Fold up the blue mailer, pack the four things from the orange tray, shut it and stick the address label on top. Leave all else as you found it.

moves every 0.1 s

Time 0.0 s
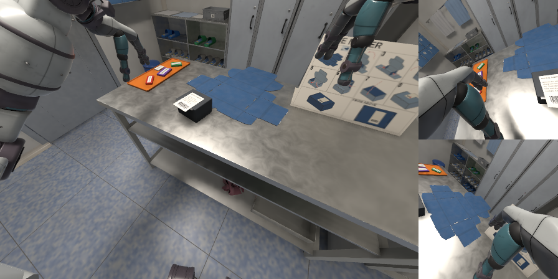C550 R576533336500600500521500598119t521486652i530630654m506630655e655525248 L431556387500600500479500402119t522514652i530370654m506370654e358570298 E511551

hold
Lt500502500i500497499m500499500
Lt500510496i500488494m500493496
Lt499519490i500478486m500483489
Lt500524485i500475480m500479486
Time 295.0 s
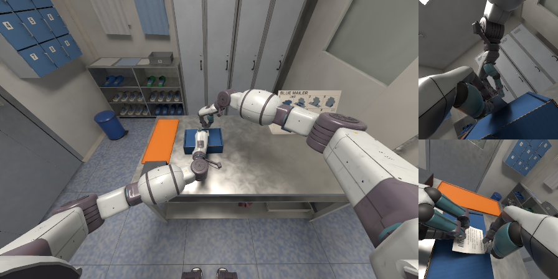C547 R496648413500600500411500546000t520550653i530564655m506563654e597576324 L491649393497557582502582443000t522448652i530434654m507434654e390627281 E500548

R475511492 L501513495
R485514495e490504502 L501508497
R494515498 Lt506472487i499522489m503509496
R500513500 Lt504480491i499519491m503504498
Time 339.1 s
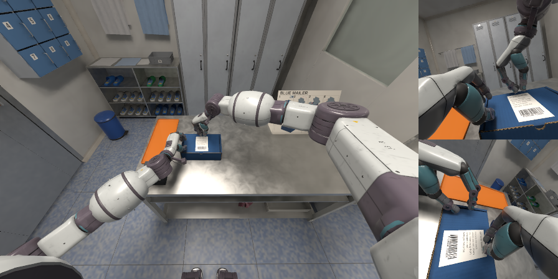C547 R492652401517598497419516557004t522546653i530569655m506570654e595567327 L464653384532576556519553417024t521464653i530419655m505420654e370628249 E500548

R501511500
hold
R500503500 Lt499504501
L500503501t499505501
Ri500501500 Lt499506501
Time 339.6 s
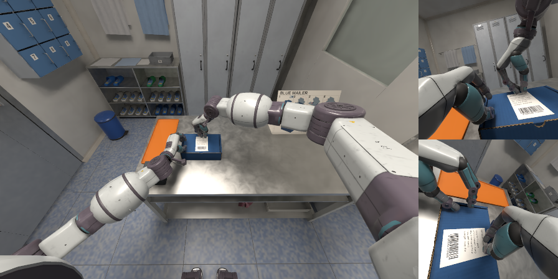C547 R492655401519598497420517558003t522546653i530569654m506570654e594568328 L464653384532576557520553418021t522461653i530419655m505420654e370629248 E500548

hold
R500504500 Lt499507501
R500505500i499502501
R501504497 Lt498508501
R501504494
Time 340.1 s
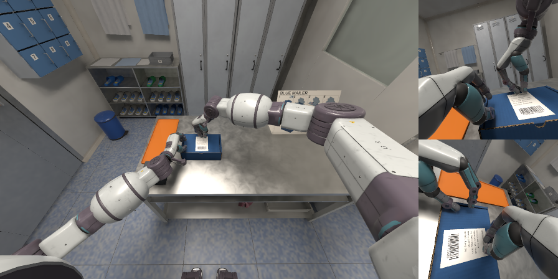C547 R492655401519598497420517558003t521546653i529569654m506570654e594569328 L464653384532576557520553418022t522462653i530419655m505420654e370629248 E500548

R501505492i500503501 Lt498508501
R500505491i501503501 Lt498509501
hold
Ri501504501 Lt498510502
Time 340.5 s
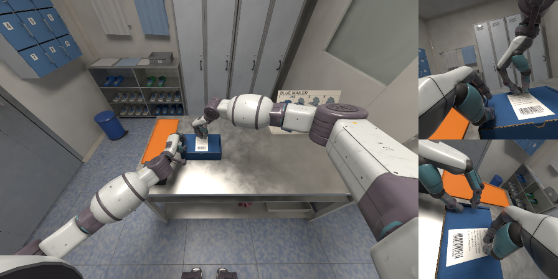C547 R492655398519598497420517558003t521546653i530568654m506570654e596569327 L464653384532576557520553418022t522462652i530419655m505420654e370629248 E500548

hold
Lt498511502
R500504497i501505502 Lt497511502
R500504491
R500504486
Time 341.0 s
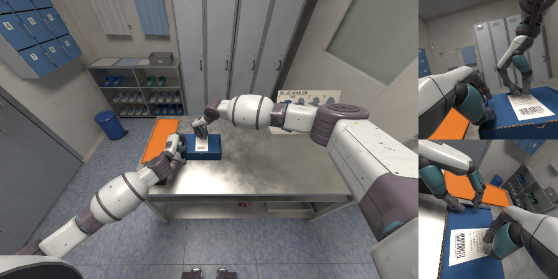C547 R492655396519598497420517558003t521546653i530569655m506570654e596569327 L464653384532576557520553418023t522463653i530419655m505420654e370629248 E500548

R501505484 Lt497512502
R501505483
R501504483499500499500
R500505483 Lt497512502
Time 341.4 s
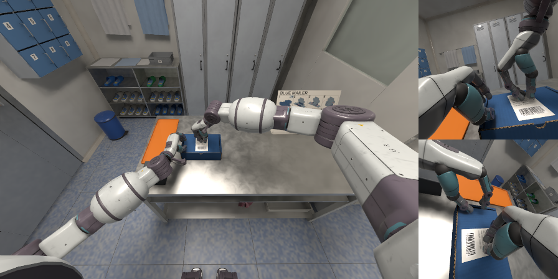C547 R492655390519598497421517558004t521546653i530570655m506570654e599569325 L464653384532576557520553418023t522463653i530419655m505420654e370629248 E500548

R500504484 Lt497513502
R501504484
R501504483
R500504483i500503500
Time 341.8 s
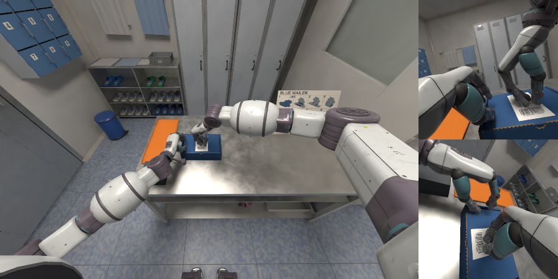C547 R492655383519598497421517558004t521546653i530571655m506570654e602570323 L464653384532576557520553418023t522463653i530419655m505420654e370629248 E500548

R500504484 Lt497513502
R500504485
R501503491i500502501 Lt497514502
hold
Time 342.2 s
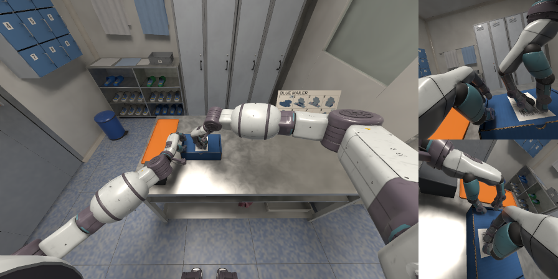C547 R491655378519598497421517558005t521546653i530572655m506570654e604571322 L464653384532576557520554418024t521464653i530419655m505420654e370629248 E500548

Ri500501501
hold
R502504499i501500500 Lt497513501
R509504499i501500500
R517504500i500499500
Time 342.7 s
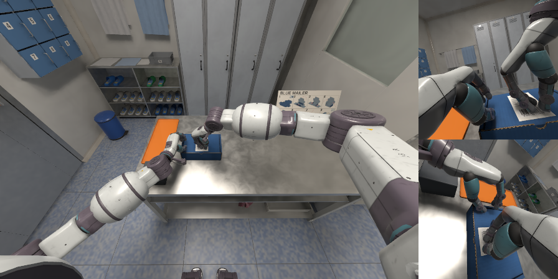C547 R494655378519598497421517558004t521546653i531571655m506570654e605571322 L464653384532576557520553418024t522464653i530419655m505420654e370629248 E500548

R519504504
R516504508
R510504514
R504504519
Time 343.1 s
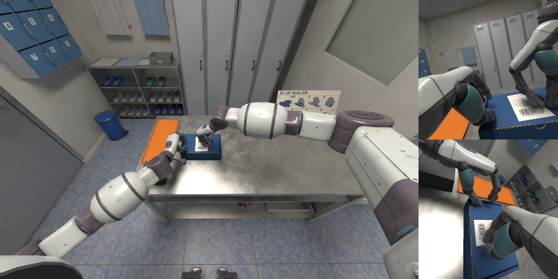C547 R499656382519598497421517558002t521546653i530567654m506570654e608570320 L464653384532576557520554418025t521465653i530419655m505420654e370629248 E500548

R501504521
R500503521i500505501
R501503521i500507502
R501503521i500508502
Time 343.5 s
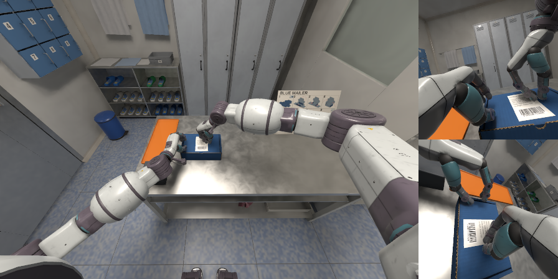C547 R499656390519598496420518558002t521546653i530566653m506570654e605570322 L464653384532576557520553418025t521465653i530419655m505420654e370629248 E500548

R500504521i500509502
R500504521i500509503
R501504521i500510503
R500504520
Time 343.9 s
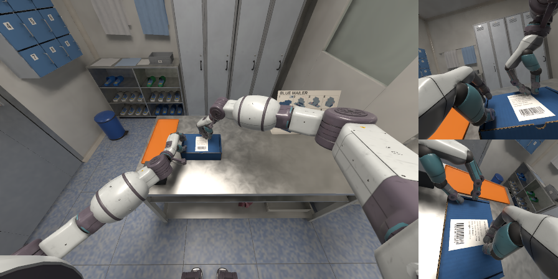C547 R499655399519598496420518558002t521546653i530566653m506570654e601571324 L464653384532576557520554418025t521465653i530419655m505420654e370629249 E500548

R494505516i500511503 L501506500
R489505511i500511504 Lt497512502
R483504506i500512504
R481504502i500513504 Lt497511502
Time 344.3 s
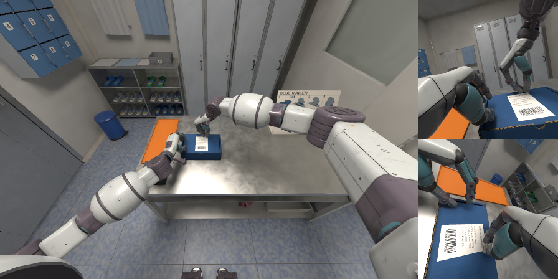C547 R494655403519598496421518558002t521546653i529567654m506570654e595571327 L464653384532576557520554418024t521464653i530419655m505420654e370629249 E500548

R479505500i500513504
R480505499i501513504
R485505493i501513504 Lt498512501
R491505487i501513503
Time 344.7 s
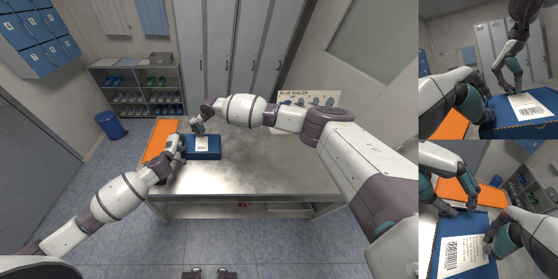C547 R487655401519598497421517558004t521546653i529570655m506570654e590572328 L464653384532576557520553418024t521464653i530419655m505420654e370629248 E500548

R496506482
R499506479i501510502
R500506478i501507501
R500506479i501504501 Lt497511502
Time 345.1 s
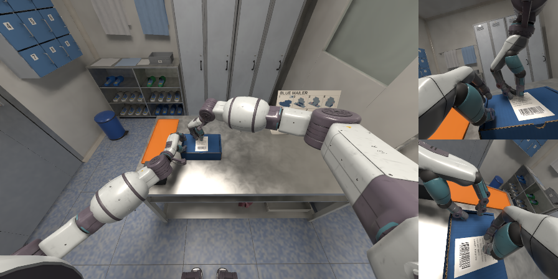C547 R486654393519598497421517559007t521546653i530577656m506570654e594573327 L464653384532576557520553418024t521464653i530419655m505420654e370629248 E500548

R500506479i501501500
R501505479i501499500
R501505479i501498499
R501504480i501497499
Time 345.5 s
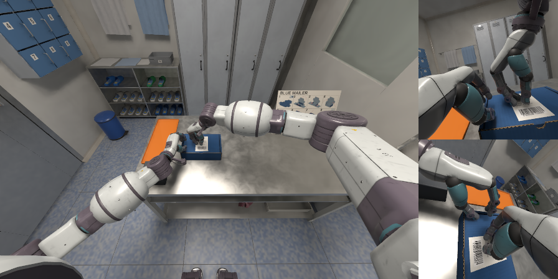C547 R486655384519598497421517558006t521546653i531575656m506570654e597574325 L464653384532576557520553418024t521464653i530419655m505420654e370629248 E500548

R500503480i500497499 Lt498511501
R500503482i500497500
R500502489i499497500
hold
